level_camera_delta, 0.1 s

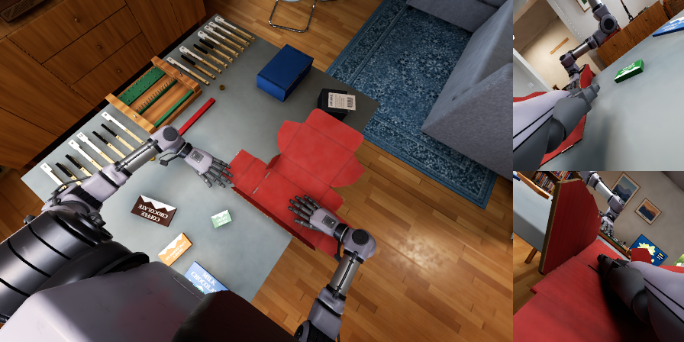R 205 810 62, -28 93 23, -74 -36 57, 30, tips 55 104 74, 30 144 97, 5 154 101, -20 145 97, -44 122 85. L -189 768 234, 26 95 -16, -81 31 50, 29, tips 55 -104 75, 30 -144 97, 5 -153 102, -20 -144 98, -44 -122 85. Base. Camera 1523, 0 95 32, 100 0 0

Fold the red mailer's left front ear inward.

R499509496496500496485i499494506m500484515r500499502l500500500 L475499449499505500501t500500500i500500499m500500500r500499499l501500501 B500500500
